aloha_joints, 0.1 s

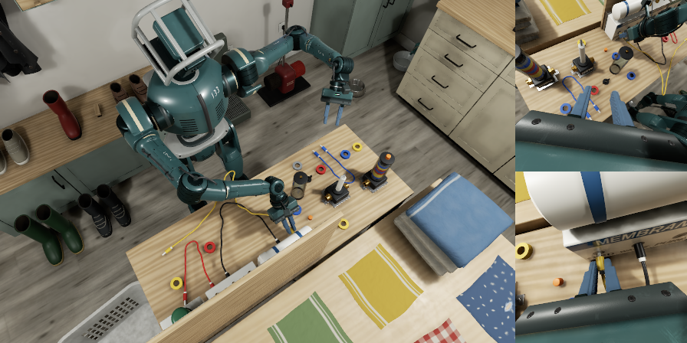R joints 85 -7 -116 68 -127 62 95, 570 80 54, 61 -1 -79, -1 -100 0, 13. L joints 113 107 -99 115 -66 73 -39, 365 415 265, 44 -47 -77, -72 -69 1, 35. Torso joints 486. Base. Camera 862 -261 1264, -42 27 -87, 57 82 -1
[1.967, 1.874, -1.727, 2.002, -1.150, 1.271, -0.677, 0.32, 1.477, -0.115, -2.017, 1.186, -2.223, 1.078, 1.659, 0.12, 0.486, 0.000, 0.000, 0.000]

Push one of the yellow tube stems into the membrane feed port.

[1.966, 1.870, -1.729, 1.999, -1.151, 1.269, -0.677, 0.32, 1.471, -0.117, -2.019, 1.152, -2.229, 1.064, 1.646, 0.00, 0.486, 0.000, 0.000, 0.000]
